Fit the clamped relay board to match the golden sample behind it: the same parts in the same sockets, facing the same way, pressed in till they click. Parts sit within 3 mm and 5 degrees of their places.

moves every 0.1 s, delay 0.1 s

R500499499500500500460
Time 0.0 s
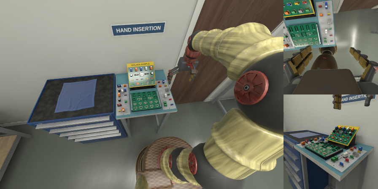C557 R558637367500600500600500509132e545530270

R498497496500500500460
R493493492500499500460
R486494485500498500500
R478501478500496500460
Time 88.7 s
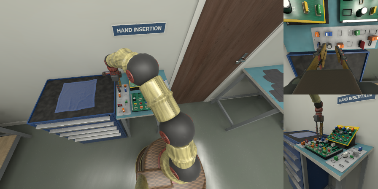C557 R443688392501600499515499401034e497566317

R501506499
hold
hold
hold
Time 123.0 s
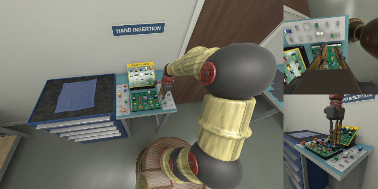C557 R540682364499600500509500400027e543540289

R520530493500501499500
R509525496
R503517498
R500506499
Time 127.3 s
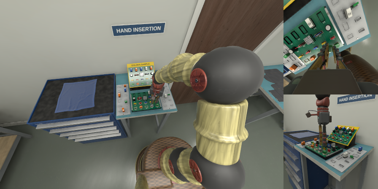C557 R518686356501600500598499482014e535540286

R476499494500454500500
R476499494500455500500
R476498494500455501500
R476499493500455501500
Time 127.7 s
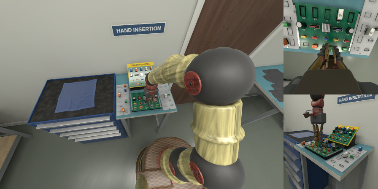C557 R508686354501600500590499544014e532540285

R475499493500455501500
R474499493500455500500
R472498493500454500500
R470499492500454500500
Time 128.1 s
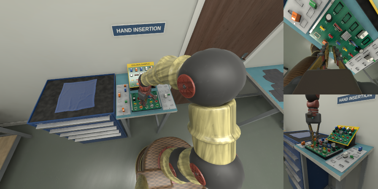C557 R498686351501600500546499589014e528540285

R468501492499456501500
R469505492499461501500
R471508492500468501500
R481511494500480501500
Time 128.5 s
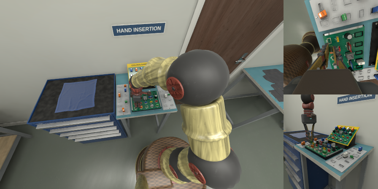C557 R485688348501600500493500600014e522542287

R492510497500491501500
R500506498
R502501499
hold
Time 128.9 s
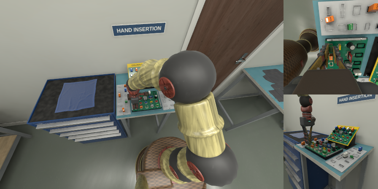C557 R483691347500600500484500599014e520543288

hold
hold
hold
hold
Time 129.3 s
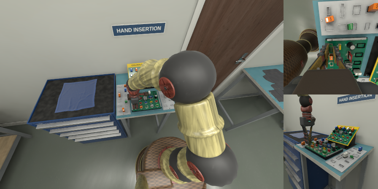C557 R483692347500600500485500599014e520543289

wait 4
Re497497505
hold
R501498499
hold
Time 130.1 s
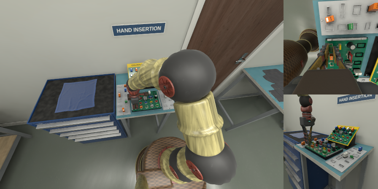C557 R483691347500600500485500599014e520543289

hold
R501500499500500499500
R501502500
R501505500500500499500
R502507499
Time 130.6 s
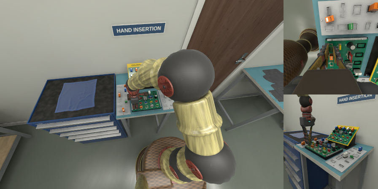C557 R482692347501600500485501599014e519544290

R502508498
R502507498501500500500
hold
hold
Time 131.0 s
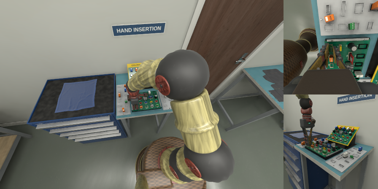C557 R482695348501600500485500599014e518545291

R501501499500500499514
R501499498500500499508
hold
hold
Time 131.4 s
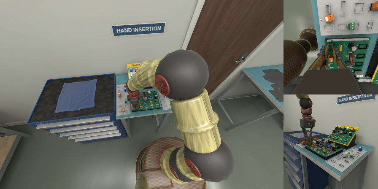C557 R482695347501600500485501599014e518544291

hold
hold
hold
hold
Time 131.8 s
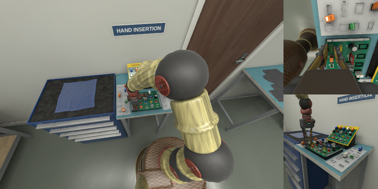C557 R483695347502600500485500599022e518544291

R502492500
R501485500500500500505
R496477503500499501500
R489474507500497501500
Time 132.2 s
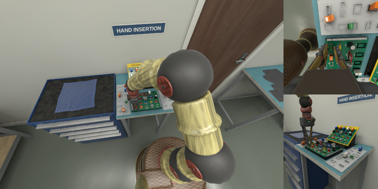C557 R482690347502600500484500599022e520543288

R478479517500494501500
R469488524500491500500
R464499527500489500500
R464503527500488501500
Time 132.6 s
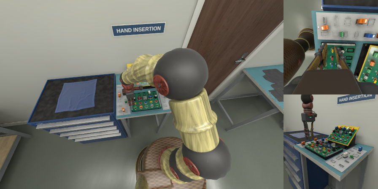C557 R470685356501600500474500596027e515545293

R472510521500491502500
R480514515500494502500
R490515507
R497510502
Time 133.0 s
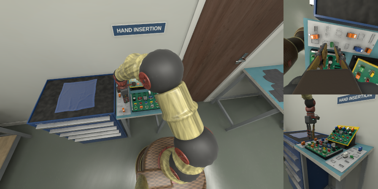C557 R461690363500600499464501593027e509551300

R501505499
hold
hold
hold
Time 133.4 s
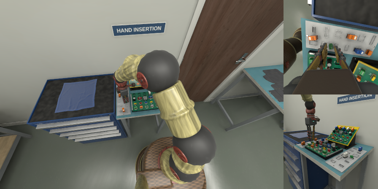C557 R461692363500600500465500594027e508551301

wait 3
R502503499501501500500
R502508499
R502512499500502499500
R501512500500501500480
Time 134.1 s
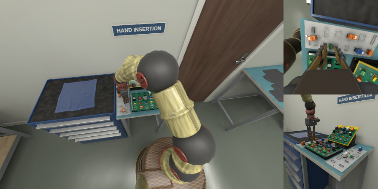C557 R461695363500600500465500594027e507553302

R501509499
R501505499
R501500499
R501499499
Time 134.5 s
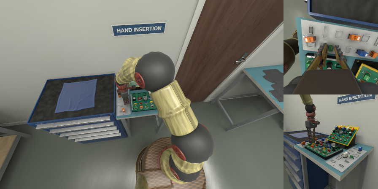C557 R461699363500600500466500594023e506554303

hold
hold
hold
hold
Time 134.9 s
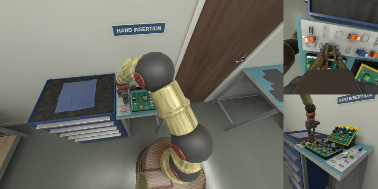C557 R461699363500600500466500594014e506554303

R501491499
R503482498
R510471496500501500500
R520468493500502500500
